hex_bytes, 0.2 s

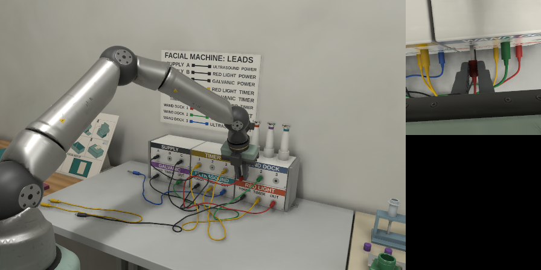R 148 398 1048, 19 92 35, 89 -1 -45, 13. Base. Camera 509, 1 25 97, 100 -4 0

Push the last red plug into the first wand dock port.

826805811800800800FF5800800800
